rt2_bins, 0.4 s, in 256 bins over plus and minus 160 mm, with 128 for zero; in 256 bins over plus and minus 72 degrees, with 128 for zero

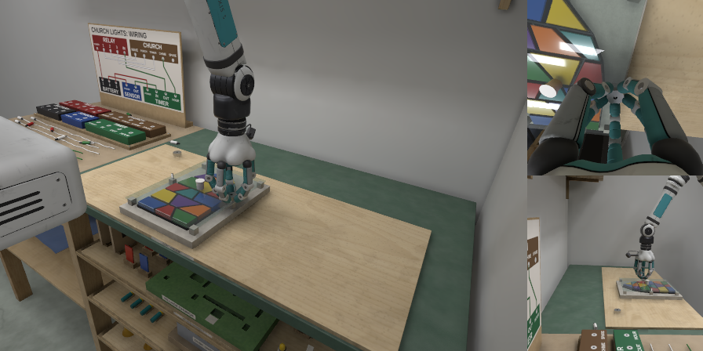R 528 -5 66, 0 0 -100, -66 -75 0, 21, tips 0 -18 147, 18 -6 147, 12 15 146, -11 15 146, -18 -6 147. Base. Camera 20 -423 438, 75 49 -44, 57 -82 5

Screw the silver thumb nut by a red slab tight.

0 128 127 128 128 128 70 244 128 128 128 128 127 128 128 128 128 128 128 128 128 128 128 128 128 128
